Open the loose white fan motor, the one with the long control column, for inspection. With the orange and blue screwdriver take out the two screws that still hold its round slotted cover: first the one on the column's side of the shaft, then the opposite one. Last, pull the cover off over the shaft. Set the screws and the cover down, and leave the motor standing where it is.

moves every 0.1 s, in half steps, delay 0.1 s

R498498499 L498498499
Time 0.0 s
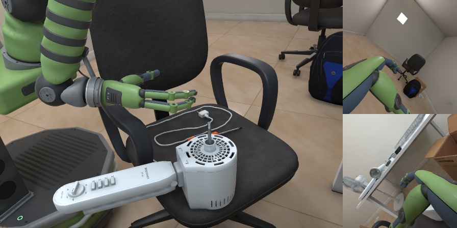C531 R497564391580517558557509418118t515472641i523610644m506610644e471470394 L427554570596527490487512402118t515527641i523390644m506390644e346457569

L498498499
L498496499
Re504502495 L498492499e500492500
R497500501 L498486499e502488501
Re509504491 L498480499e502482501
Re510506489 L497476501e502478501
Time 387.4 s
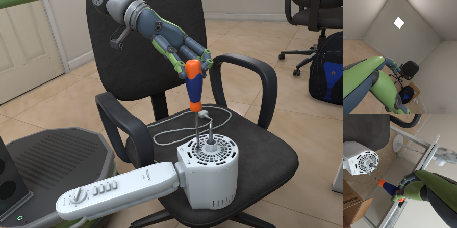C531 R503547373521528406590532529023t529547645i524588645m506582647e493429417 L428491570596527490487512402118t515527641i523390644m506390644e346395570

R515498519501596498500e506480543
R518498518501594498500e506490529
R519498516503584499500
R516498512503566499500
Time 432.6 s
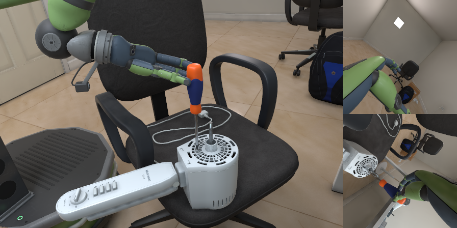C531 R503551372583517446548529583021t525548646i524587645m505582647e488449398 L427491570596527490487512402118t515527641i523390644m506390644e346395570

R493516492500470504500e472504457
R496516485498454504500e464502447
R499514479498442504500e455498438
R501514476498430504500e454504440
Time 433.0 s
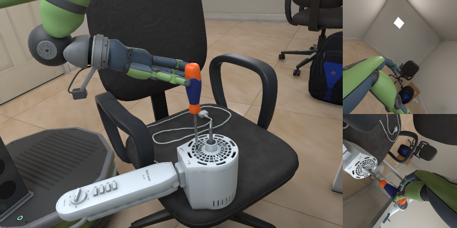C531 R504552372589516458536529589020t525549646i522587645m505582647e484449392 L427491570596527490487512402118t515527641i523390644m506390644e346395570

R504512473498424504500e463510453
R506512474496418505500e467518459
R508512475496420505500e475524470
R505510480496440505500e485522481
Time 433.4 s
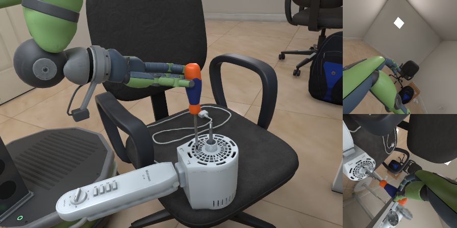C531 R505552370599515494501528596021t525548646i522587645m504582647e477449383 L427491570596527490487512402118t515527641i523390644m506390644e346395570

R502510487496464505500
hold
hold
hold
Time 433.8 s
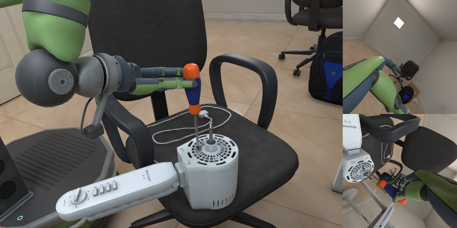C531 R506552369597516520476529593020t525548646i522586645m504582646e475452380 L427491570596527490487512402118t515527641i523390644m506390644e346395570

hold
R497502501
R497494501
R497484501
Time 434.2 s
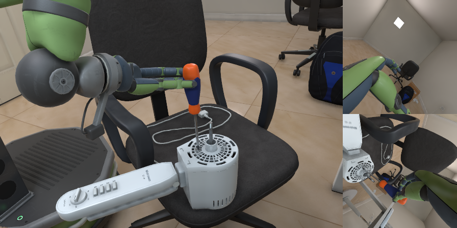C531 R506552369596517521475529593020t525549646i522587645m505582646e475452380 L427491570596527490487512402118t515527641i523390644m506390644e346395570

R497478501496506500500
R496480509497534501500
R494486522498568499500
R490492531500594500500
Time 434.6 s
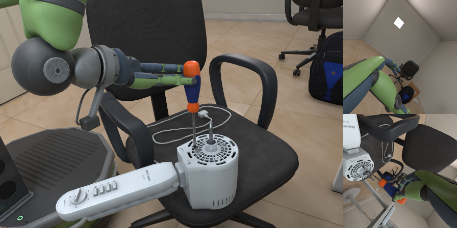C531 R506550369597518516479530593020t527549646i524587645m506582646e476448381 L428491569596527490487512402118t515527641i523390644m506390644e346395570

R488496534500608500500
R486498533500610500500
R490498535500608500500
R492500534501604503500
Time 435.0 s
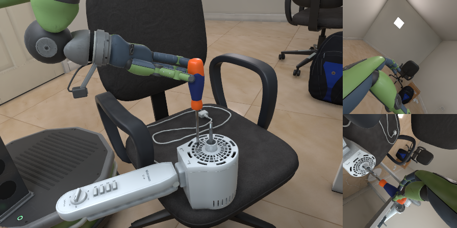C531 R506549371592517463531530590020t527549646i524587645m506582646e477440383 L427491570596527490487512402118t515527641i523390644m506390644e346395570

R496498531501600503500
R497500525501578503500
R495504515500544500500
R494506504500516500500
